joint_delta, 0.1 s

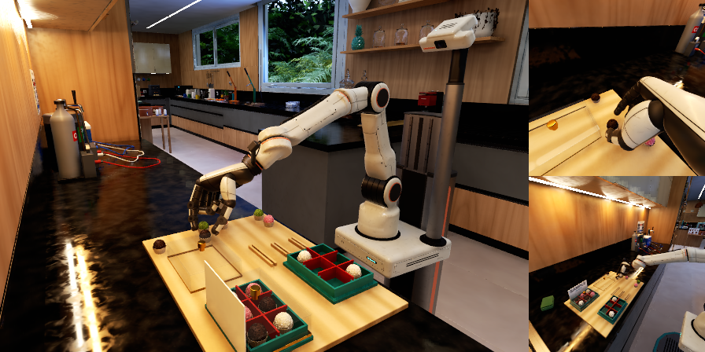R joints -9 11 100 -46 30 86, 769 81 54, 41 34 -85, 69 -73 4, 21, tips 21 37 176, 21 97 178, 9 61 105, -14 57 94, -31 56 85. Torso joints 364. Camera 1005 894 425, -43 -86 -27, -89 45 0

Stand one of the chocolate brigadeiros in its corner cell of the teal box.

R496508503480492529499i500499500m500500500r500500499l501500500
